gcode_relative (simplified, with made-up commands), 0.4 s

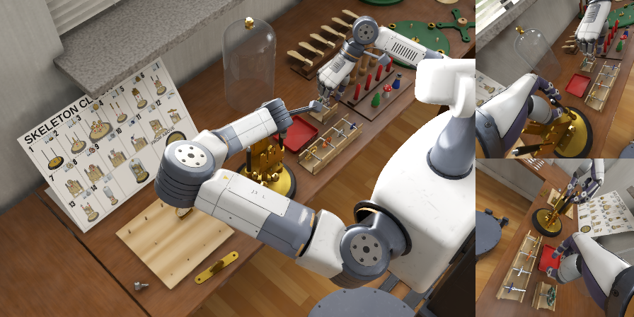R 480 -266 170, -4 1 -100, 17 99 1, 10, tips 15 28 124, 15 64 125, 7 43 74, -10 40 66, -21 39 59. L 481 -45 226, -9 -17 -98, -82 57 -2, 16, tips 15 -30 124, 24 -59 126, 7 -62 125, -10 -42 56, -22 -41 51. Base. Camera -87 645 1322, 43 -40 -81, -70 -71 -2

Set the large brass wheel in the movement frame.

T1 G91 G1 X-35.3 Y67.6 Z-39.0 A-1.6 B-8.3 C6.0 S5.1
T1 M100 (thumb) 0.1 -0.7 1.8
T1 M100 (index) 0.1 1.4 0.6
T1 M100 (middle) -0.9 0.4 -0.1
T1 M100 (ring) 0.0 0.9 -0.2
T1 M100 (little) -0.3 1.0 0.0
T2 G91 G1 X0.7 Y0.9 Z10.0 A0.0 B0.0 C0.0 S25.4
T2 M100 (thumb) -0.2 -1.9 -0.1
T2 M100 (index) -0.9 0.0 -0.7
T2 M100 (ring) 0.1 0.9 6.0
T2 M100 (little) 1.5 1.8 6.7
